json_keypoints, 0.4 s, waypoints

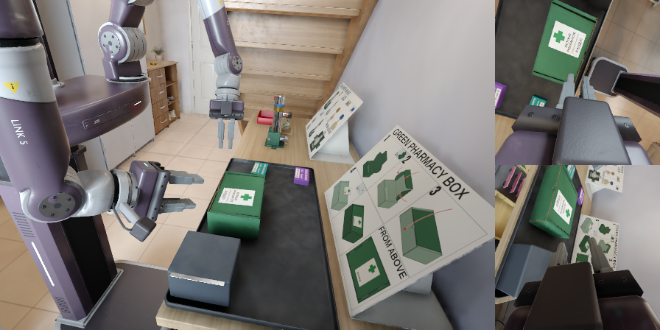R 397 -184 183, 58 72 -39, 24 31 92, 45. L 410 65 181, 8 -41 -91, -98 -19 0, 16. Base. Camera 553 -575 475, -10 87 -48, 99 15 6
{"right": {"points": [327.6, -269.8, 230.1, 389.5, -193.8, 153.6, 404.8, -173.9, 213.1]}, "left": {"points": [400.3, 114.0, 289.7, 392.0, 61.2, 180.8, 427.0, 68.0, 180.6]}, "base": [0.0, 0.0, 0.000]}

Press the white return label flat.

{"right": {"points": [327.9, -270.0, 229.8, 390.2, -194.5, 153.2, 405.7, -174.6, 212.7]}, "left": {"points": [451.1, 51.2, 249.6, 449.9, -0.4, 140.8, 469.5, 3.4, 140.6]}, "base": [0.3, -0.1, 0.000]}
